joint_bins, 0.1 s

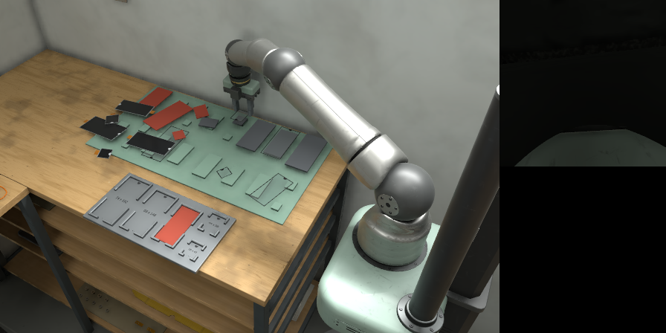R joints 19 68 -27 55 24 60 50, 633 -372 47, -1 -9 -100, -100 2 1, 43. Torso joints 590. Base. Camera -19 728 990, 36 -63 -69, -87 -49 -1

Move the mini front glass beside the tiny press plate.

128 128 128 128 128 128 128 89 128 128 128 128
